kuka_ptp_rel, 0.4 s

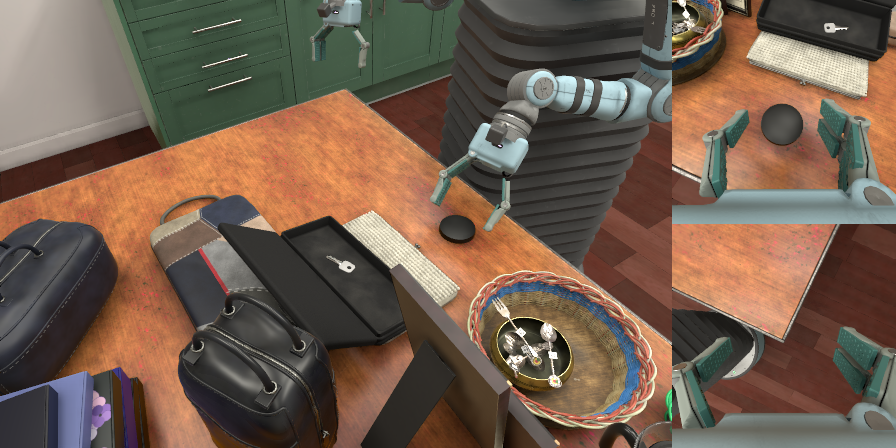R joints 26 13 89 28 -107 141, 449 -222 70, 13 26 -96, 71 -70 -9, 120. L joints -22 7 126 -25 -68 -128, 329 336 46, 58 44 -69, 68 -73 10, 88. Torso joints 338. Camera 616 877 597, -9 -71 -70, -99 16 -5

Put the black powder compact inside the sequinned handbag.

L: PTP_REL {A1 0.21, A2 -0.01, A3 -4.17, A4 -0.52, A5 3.17, A6 1.64}
